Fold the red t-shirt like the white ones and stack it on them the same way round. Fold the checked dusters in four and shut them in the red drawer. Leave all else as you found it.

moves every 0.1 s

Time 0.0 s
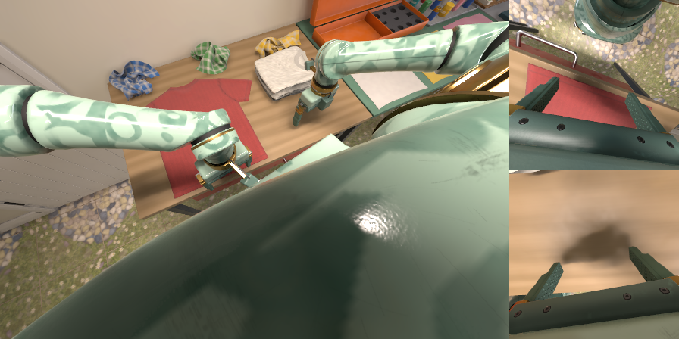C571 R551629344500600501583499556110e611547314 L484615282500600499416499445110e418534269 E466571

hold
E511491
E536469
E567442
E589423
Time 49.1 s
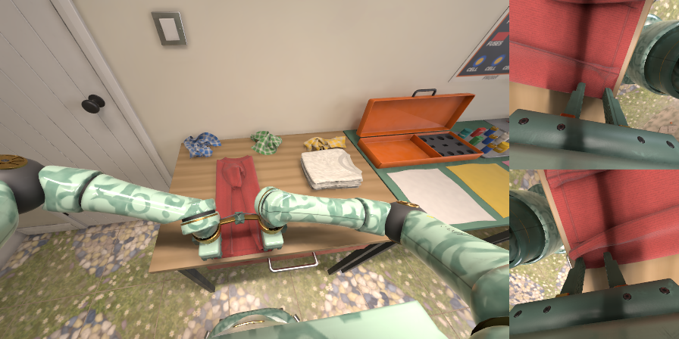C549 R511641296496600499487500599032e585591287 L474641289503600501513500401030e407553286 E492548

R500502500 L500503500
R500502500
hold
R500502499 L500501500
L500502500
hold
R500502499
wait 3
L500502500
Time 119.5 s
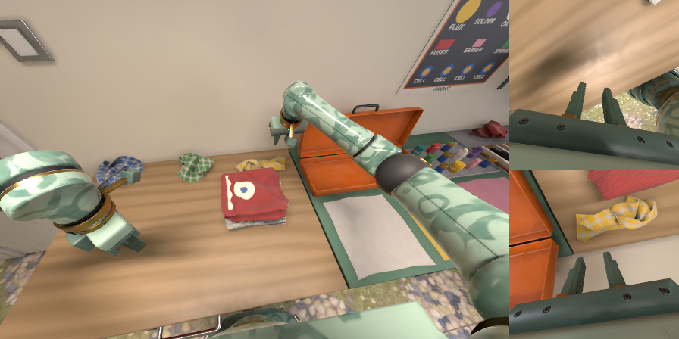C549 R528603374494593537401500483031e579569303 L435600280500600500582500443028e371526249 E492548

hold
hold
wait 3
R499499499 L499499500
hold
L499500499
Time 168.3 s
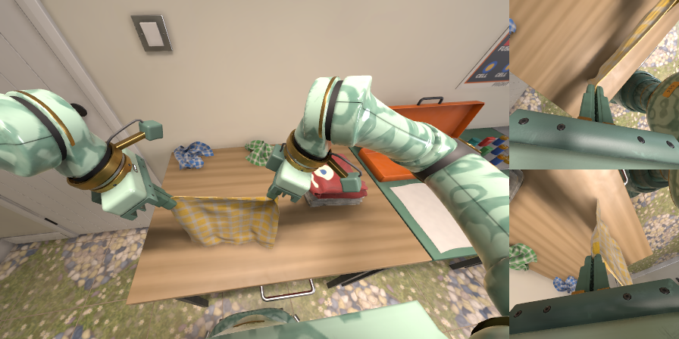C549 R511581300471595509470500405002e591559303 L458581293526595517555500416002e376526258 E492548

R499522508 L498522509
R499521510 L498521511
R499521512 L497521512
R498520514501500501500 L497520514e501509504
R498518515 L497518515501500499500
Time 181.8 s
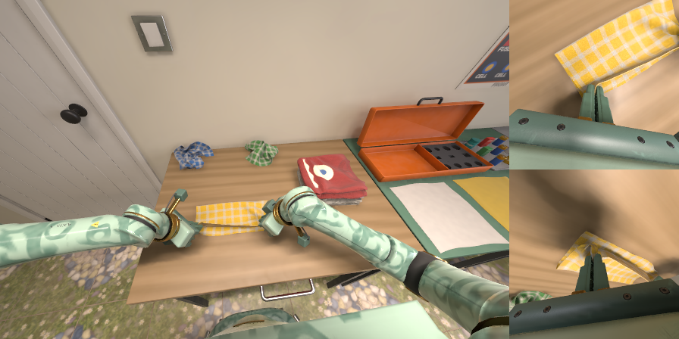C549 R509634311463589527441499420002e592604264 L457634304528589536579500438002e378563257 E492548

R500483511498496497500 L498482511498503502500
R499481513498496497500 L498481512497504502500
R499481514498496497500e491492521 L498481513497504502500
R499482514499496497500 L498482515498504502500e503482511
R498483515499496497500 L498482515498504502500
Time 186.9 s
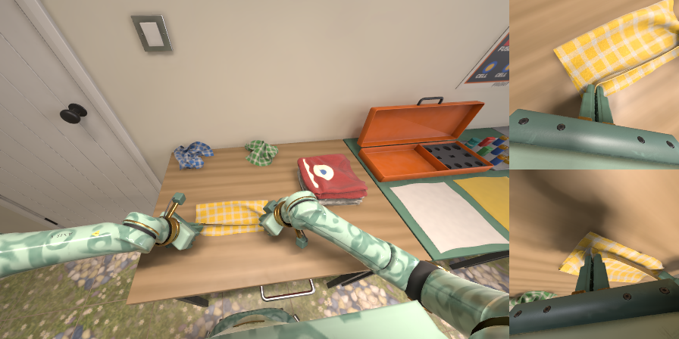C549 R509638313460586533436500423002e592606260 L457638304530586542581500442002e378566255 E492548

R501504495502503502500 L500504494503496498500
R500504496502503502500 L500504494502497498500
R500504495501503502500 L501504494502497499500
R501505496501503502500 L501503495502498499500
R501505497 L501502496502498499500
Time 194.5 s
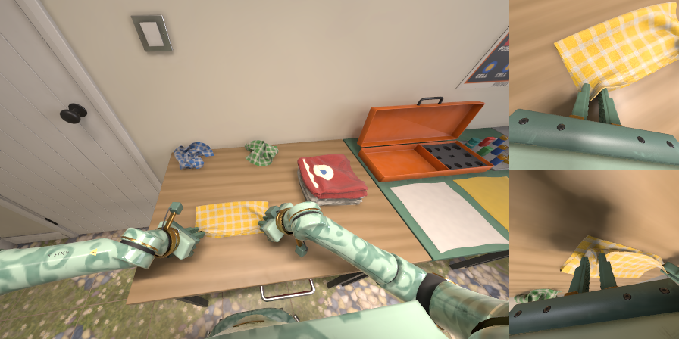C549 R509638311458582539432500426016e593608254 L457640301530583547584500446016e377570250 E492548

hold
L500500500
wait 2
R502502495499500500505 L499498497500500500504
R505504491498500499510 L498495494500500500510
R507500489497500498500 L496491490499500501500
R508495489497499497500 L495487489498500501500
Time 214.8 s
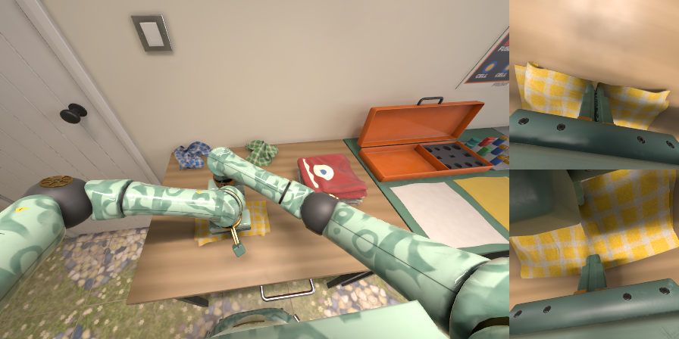C549 R480640326502599489401500487000e539587291 L485642301500599510401501487003e416566286 E492548

L500500500500500500506
hold
hold
hold
hold
L500500499500500500507
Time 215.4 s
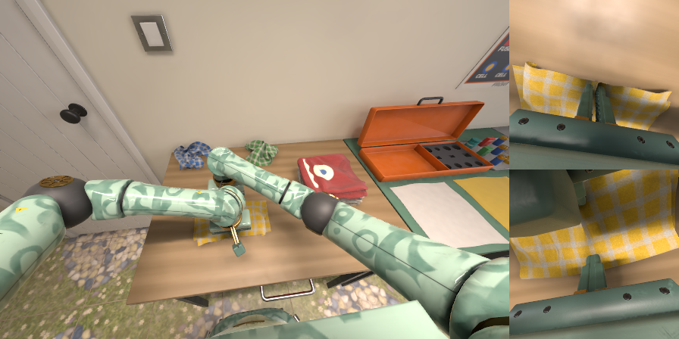C549 R480640326502599489401500487000e539587291 L485642301500599510401501487007e416566286 E492548

hold
L500501500
hold
L500501500500500500507
hold
L500501500500500500508
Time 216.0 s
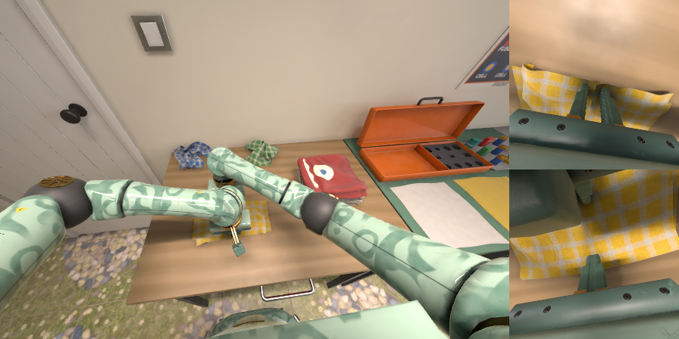C549 R480640326502599489401500487000e539587291 L485642301500599510401501487021e416567286 E492548

hold
L500501499501500500507
hold
L499501500500500500503
hold
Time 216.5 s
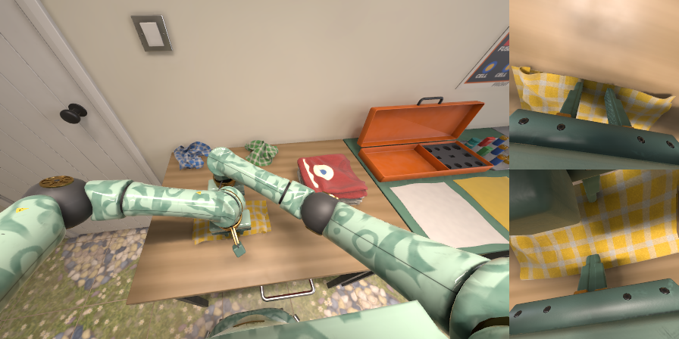C549 R480640326502599489401500487000e539587291 L485642301500599511401501488037e416567286 E492548

hold
hold
R500499499500500500510 L500500500
R500498499501500500532
R500498498 L500498500499500500500
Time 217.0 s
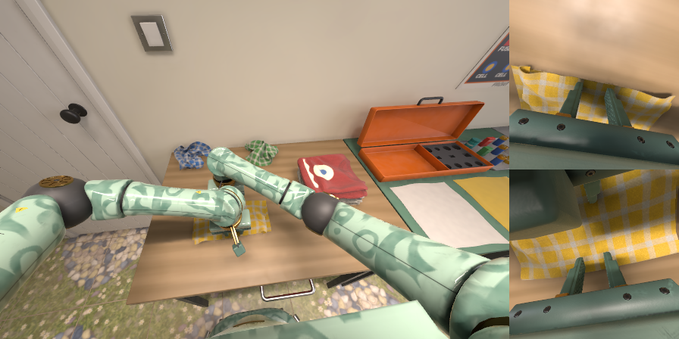C549 R480640325502599490401500487032e539587291 L485642301500599510401501487037e416566286 E492548

R500498497502500500524 L500497500498500500503
R500498498502500501500 L500496500498499501500
R500499499502500501520 L500495500498499501536
hold
R500501499 L500497499
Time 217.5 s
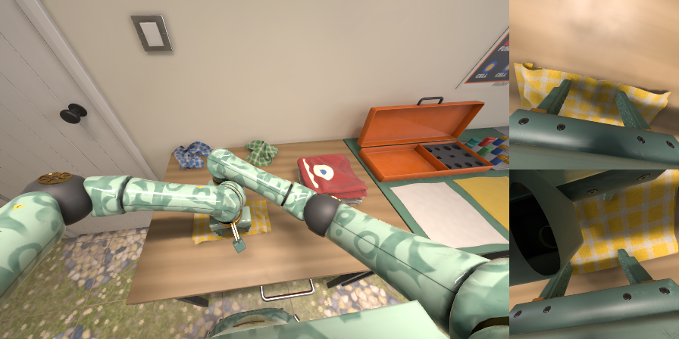C549 R480639325501600493401500487076e541588291 L485641302499600507401500486076e417565287 E492548

hold
hold
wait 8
R500500499 L500501500
R500502499 L500502500
R500504499 L500503500
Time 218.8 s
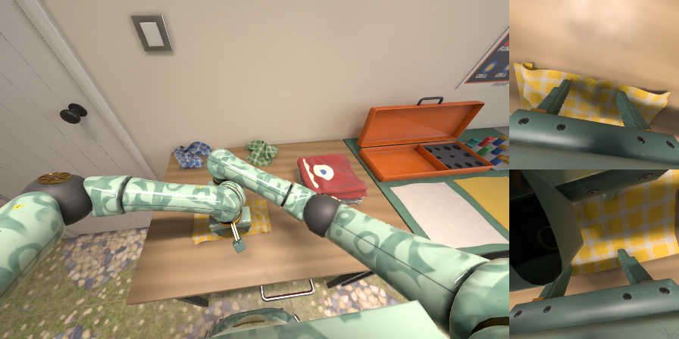C549 R480640325501600493401500487076e541588291 L485641302499600507401500486076e417565287 E492548

R500504499 L500503500
R501503500 L500503500
R501503500 L500503500
R500504500 L500503500
R500504499 L500503500
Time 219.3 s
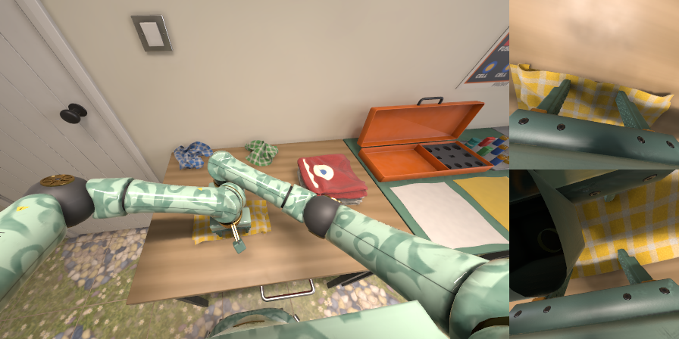C549 R480642325501600493401500487076e541589290 L485642302499600507401500487076e417566287 E492548

R500503499 L500503500
R500504499
hold
R500504499500500500500 L500503500
hold
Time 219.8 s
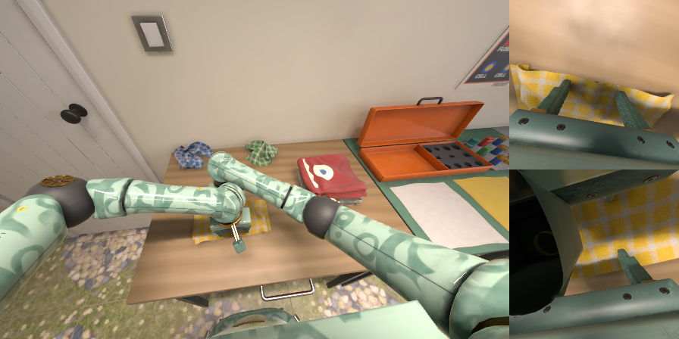C549 R480642325501600494401500487076e541589290 L485643302499600507401500487076e417566287 E492548

hold
R500503499499500500493 L500503500500500500493
hold
hold
hold
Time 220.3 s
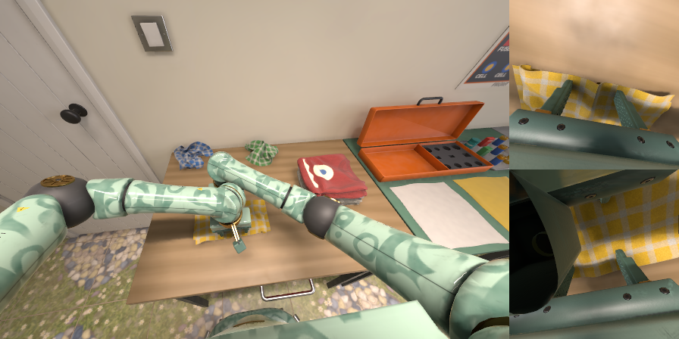C549 R480642325501600493401500487069e541589290 L485643302499600507401500487070e417566287 E492548

R501503500500500500497 L499503500500500500496
hold
hold
hold
R501503500500500500493 L500503500500500500495
hold
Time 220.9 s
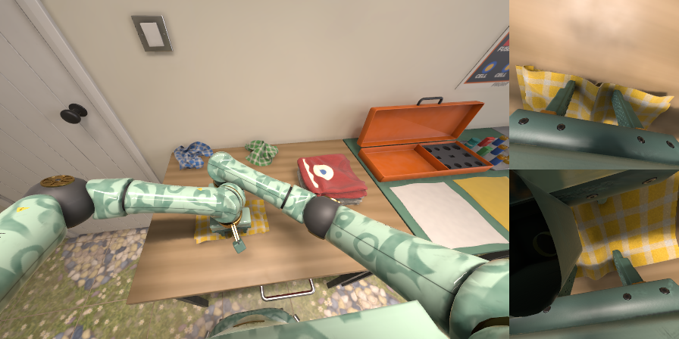C549 R480642325501600494401500487060e541589290 L485643302499600507401500487062e417566287 E492548

hold
R501504499
R501504499499500500497 L499503499500500500495
hold
R501503500
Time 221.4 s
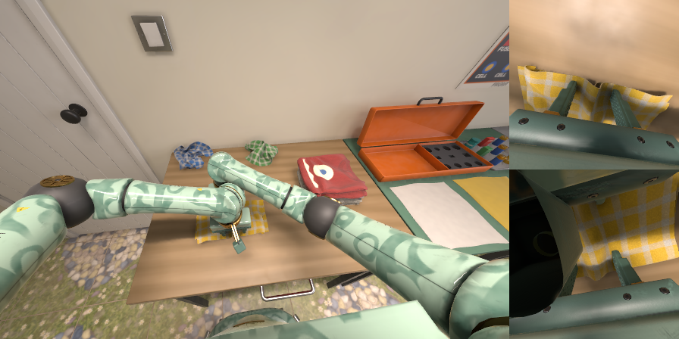C549 R480642325501600494401500486058e541589290 L485643302499600508401500487057e417566287 E492548

hold
R500503500500500500494 L499503500499500500495
hold
hold
R501503499
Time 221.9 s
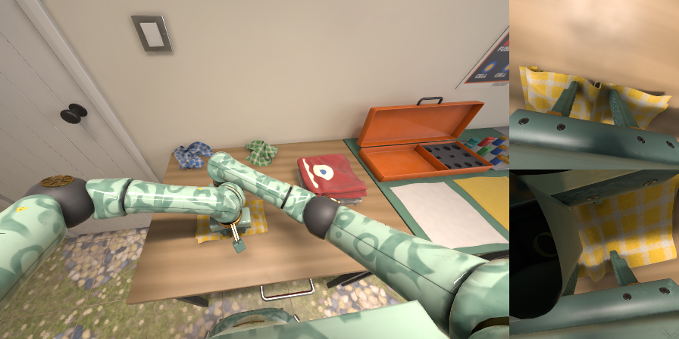C549 R480642325501600494401500486052e541589290 L485643302499600507401500487052e416566287 E492548

R501504499499501500496 L500503500500500501495
hold
hold
R501503500
R501503500500500500494 L499503500500500500496
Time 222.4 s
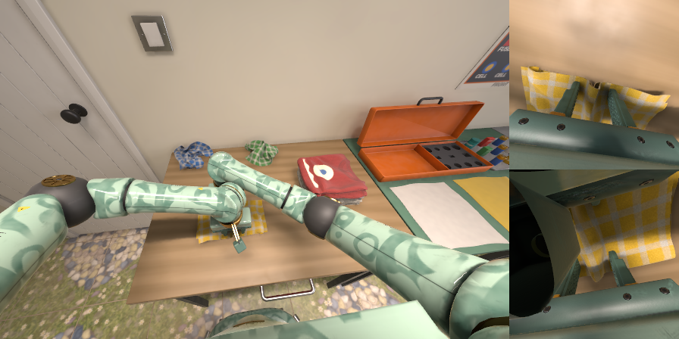C549 R480642325501600493401500487043e541589290 L485643302499600507401500487044e417566287 E492548

hold
hold
L499504500
R501504499499500500496 L499504500500500500495
L499503500
hold
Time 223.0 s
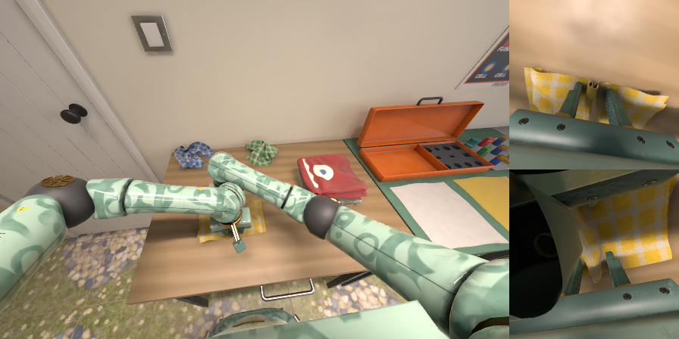C549 R480642325501600494401500487039e541589290 L485643302499600507401500487039e417566287 E492548

hold
hold
R500503500
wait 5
R501504499500500500493 L499504500500500500493
L499503500
R500503500 L499503500500500501490
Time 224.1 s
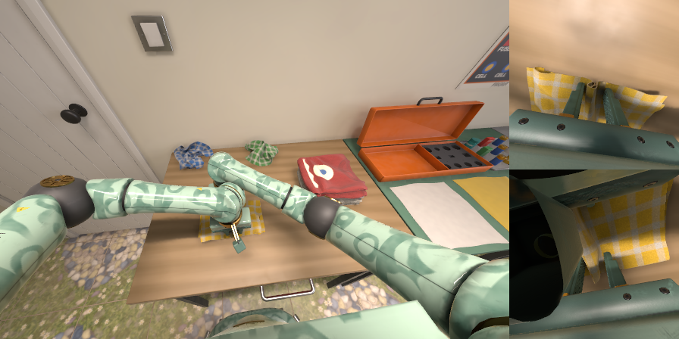C549 R480642325501600494401500487032e541589290 L485643302499600507401500487025e417566287 E492548

hold
L499503500500500500509
hold
hold
R501503500499500500503
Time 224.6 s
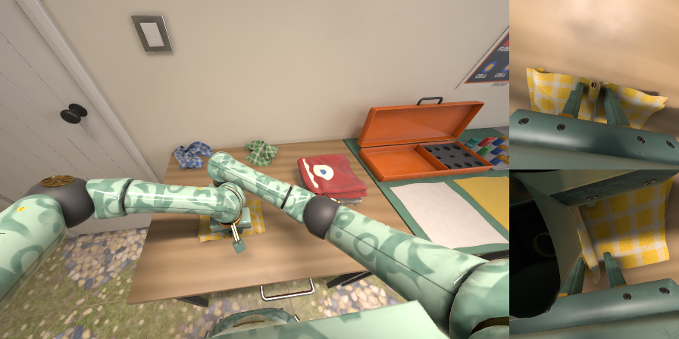C549 R480642325501600494401500487032e541589290 L485643302499600507401500487034e417566287 E492548

R501503500499500500495 L500503500500500500492
R501503500500500500490
hold
R501503499500500500504
R501503499499500499497 L499502499500499500495
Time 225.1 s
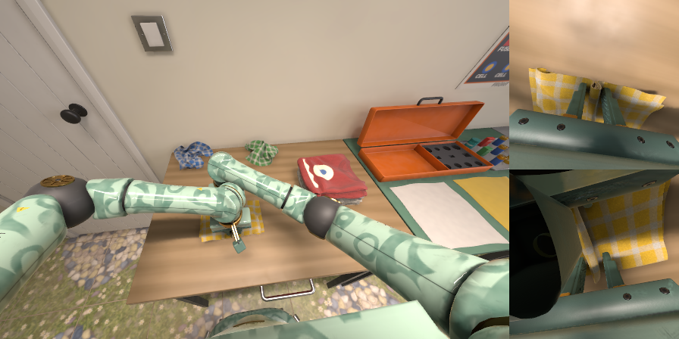C549 R480642325501600494401500486028e541589290 L485643302499600507401500487022e417566287 E492548

R501503500
L499503500
hold
R501503500500500500492 L500503500500500501493
hold
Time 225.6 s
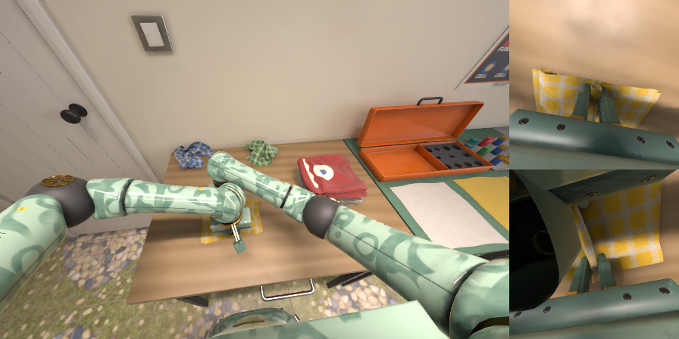C549 R480642325501600493401500486015e540589290 L485643302499600507401500487015e417566287 E492548

R501503500500501500495 L500503500500500500495
hold
R500503499500500500495 L499503500499500500494
L499502500499500500494
L499503500500500500495
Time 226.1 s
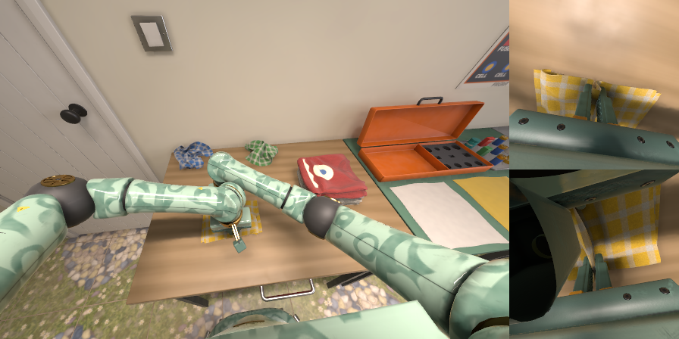C549 R480642325501600494401500487007e541589290 L485642302499600507401500487009e417566287 E492548

L499503499500500500495
hold
hold
L499503499
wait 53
R501497500 L498497499
R501491501499500500500 L498491498501500501500
R501482502499500500500 L498483498
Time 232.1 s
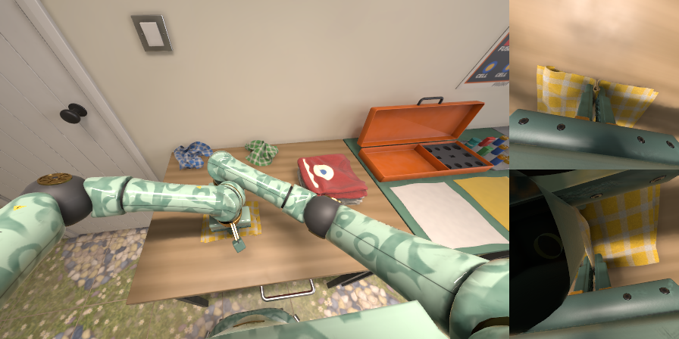C549 R480641325501600493401500487005e541589290 L485640302499600507401500487006e416565287 E492548

R502475501499500500500 L499476497501500500500
R503472501499502499500 L498472497501501500500
R503472502499503499490 L497472498501503500500
R502472502499505500500 L497473498500505500500
R503472501499507500500 L498473497500507500500
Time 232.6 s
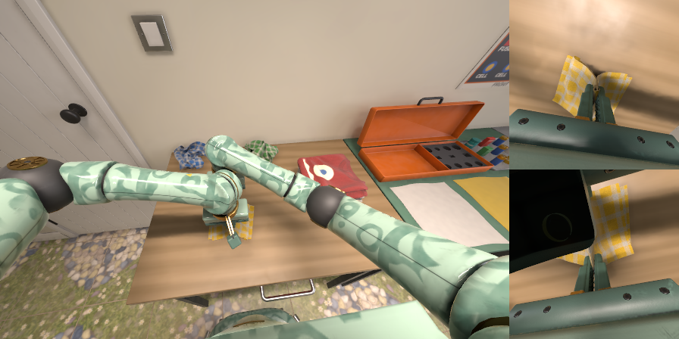C549 R481627325501600491400500491004e543584294 L483627302499600510400500490006e413556288 E492548

R504472501499508499500 L498472497500508501500
R505473501499509499500 L497473498500509501500
R506477501499512500500 L496478498500512500500
R508483501499515500500 L496482498500515500500
R509487500500517500500 L497487498500517500500
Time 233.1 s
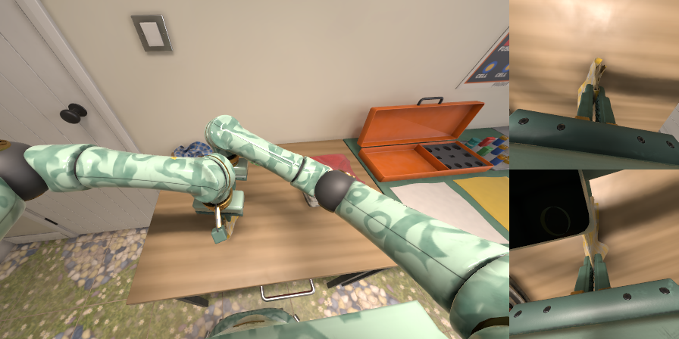C549 R484615325499599489400500510004e547577300 L481615302501599511400500509006e410548288 E492548

R511489500500517499500 L497489498500518501500
R512491498500517499500e515496504 L497491498499517501500
R513492498500518500500 L497492499499517500500
R514494497500518500500 L497494499499518500500
R514495497500518499500 L497495500500518500500
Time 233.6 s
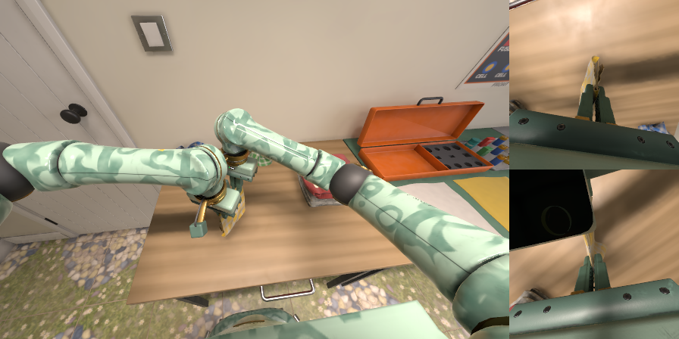C549 R489611323495599490408500540004e556575302 L480611302504599510408500540006e406547287 E492548

R514496496500518499500 L497496500500517501500e495506497
R513497496500518500500 L498497500500517501500e496507497
R512499496500517500500 L499499500499518501500
R511499496500517499500 L499499501499518500500
R511500496500518499500 L498500501499517500490
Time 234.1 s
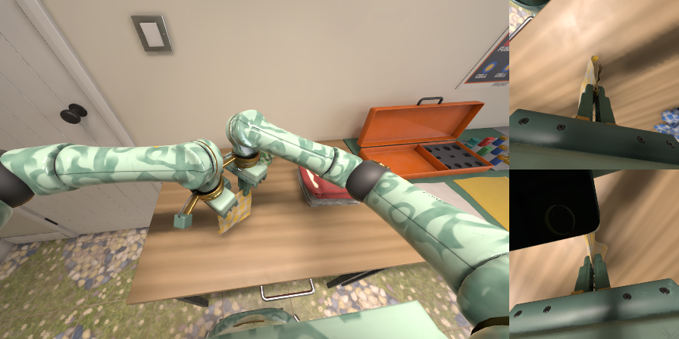C549 R494610321493599492425500566004e564574303 L480610303507599508425500566006e404550286 E492548

R510500496500518499500 L498500502500517500500
R510500495500518499500e513501499 L498500502500518501500
R510499494500517500500 L498500502500518501500
R511500494500518500500 L499500503500517501500
R511500494501518499500 L499500504500517500500
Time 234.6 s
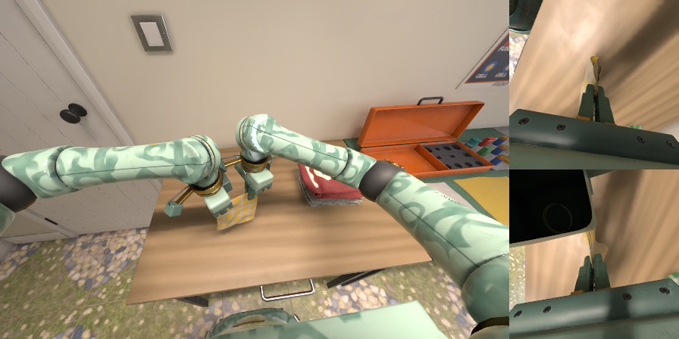C549 R499609317490599494449500586004e571573303 L480609305509599506449500586004e404552285 E492548

R510500494501518499500 L499500504500517500500
R509500493500518499500 L498500504500518501500
R510500493500517499500 L499500505500518501500
R510500493500517499500 L499500506500517501500
R508500493500514499500 L498500505500513501500
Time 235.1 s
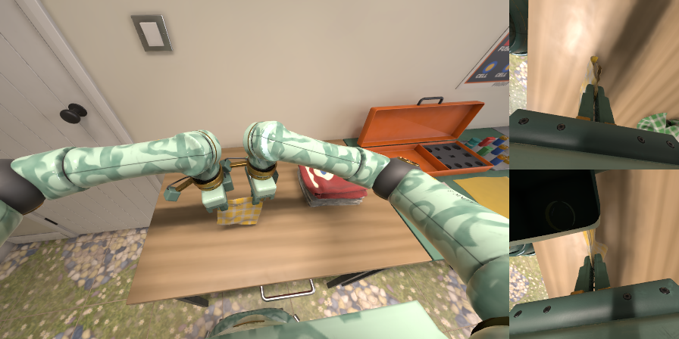C549 R502609313489599497477500597004e577571303 L480610307511599503477500597005e405554285 E492548

R507500495500510499500 L498499503500510501500
R505500498500506499500 L497499502
L497500501500502501500
L496500501
hold
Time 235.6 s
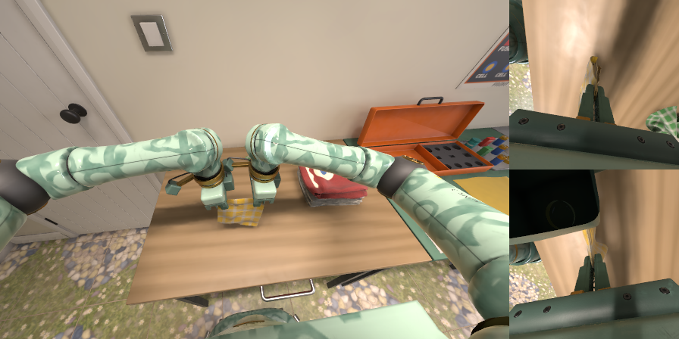C549 R503609312489599498487501599004e579571303 L481610308511599501487500599005e406555285 E492548

R504500500
hold
hold
hold
hold
R503500501503500499500e501504498 L496499501503500501500
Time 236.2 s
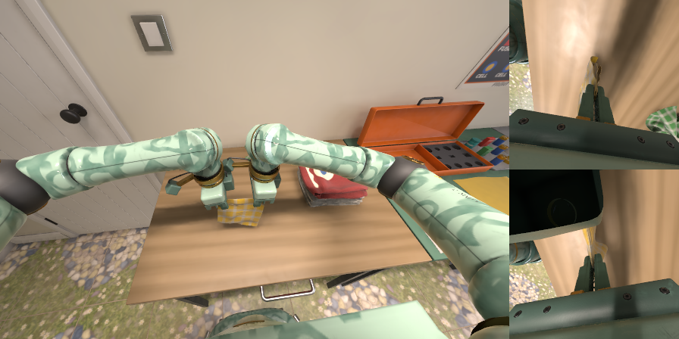C549 R503609312489599498487501599004e579571303 L481610308511599501487500599005e406555285 E492548

R503500502506500500500 L496499502506500501500
R503500503509500501500 L496499504509500502500
R503500504511500501500 L496499505511500502500
R503500504512500501500 L496498505512500502500
R502500503512500501500 L496498505512500502500
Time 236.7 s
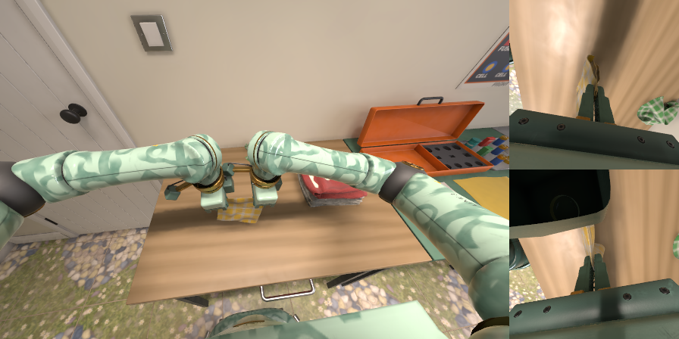C549 R503609313486598513487485598004e580573301 L481609310510598517487485598005e404555285 E492548

R502499503510500501500 L496499504510499502500
R503499502508500501500 L496499503507499502500
L496499502504500501500
L497499501502500501500
R503500501
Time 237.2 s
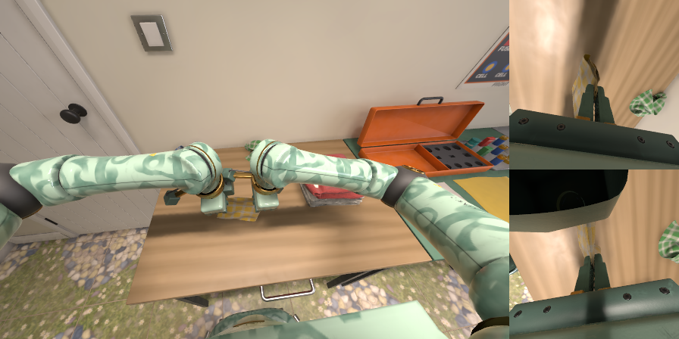C549 R503609314484596524487474596004e581575300 L481609311509596527488474596005e404555284 E492548

hold
hold
B499498500
B497493500
B495486500
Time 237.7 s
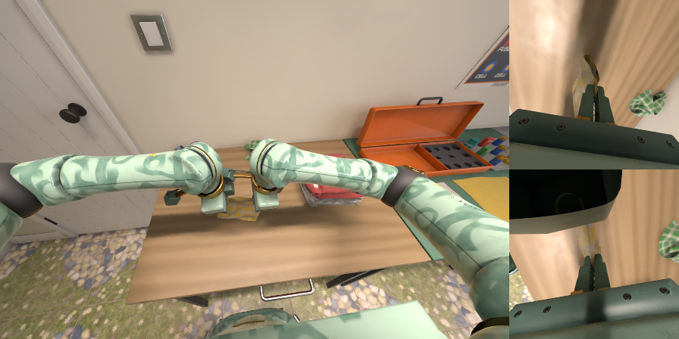C549 R503609314485596523487475596004e582575300 L481609311509596527488474596005e405555284 E492548

B492479500
B489473500
B487467500
L497499500 B485462500
B484457501
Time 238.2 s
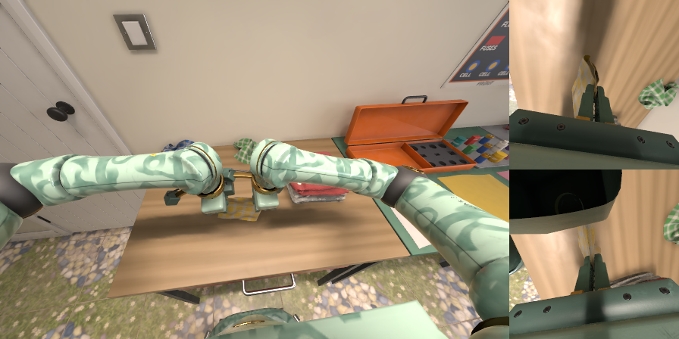C549 R503609314485596523487474596004e581575300 L481609311509596527488474596005e405555284 E492548

B482453501
B481451500
B480449500
B480448500
B480448500
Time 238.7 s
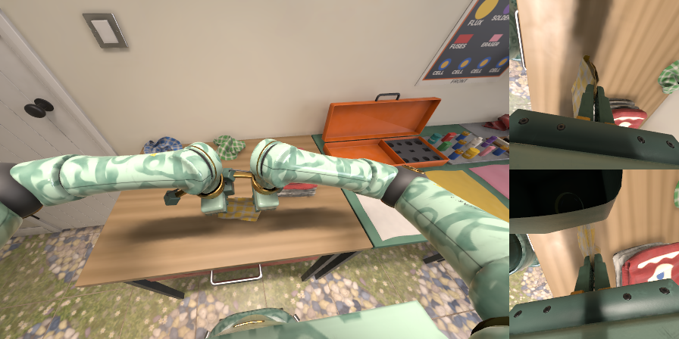C549 R503609314484596524487474596004e581575300 L481609311509596527488474596005e404555284 E492548

B480450500
B481452501
B482454500
B484458500
B486463500
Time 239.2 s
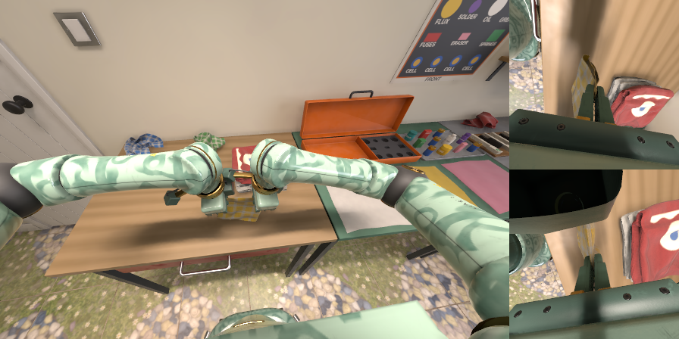C549 R503609314484596524487474596004e580575300 L481609311509596527488474596005e404555284 E492548

B488469500
B490475500
B493481500
B495488500
hold
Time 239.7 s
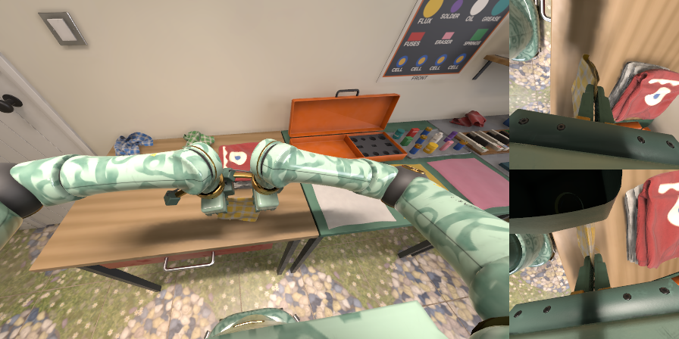C549 R503609314484596524487474596004e580575300 L481609311508596527488474596005e404555284 E492548

hold
hold
hold
hold
hold
